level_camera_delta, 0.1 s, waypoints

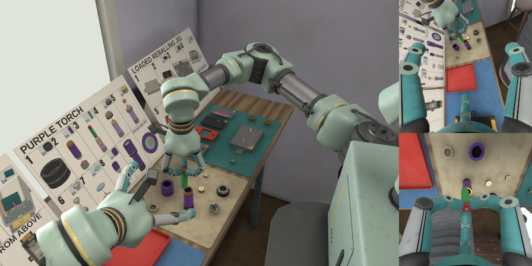R -50 651 679, 0 100 0, 86 0 52, 13, tips 0 -12 131, 14 8 131, -14 8 131. L -102 512 442, 24 60 77, 96 -5 -26, 142, tips 0 82 147, 71 -41 147, -71 -41 147. Camera 794, -1 61 79, 100 1 0

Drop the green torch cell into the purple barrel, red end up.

R509503500500491499487t500510493i485492488m515492488 L499500500
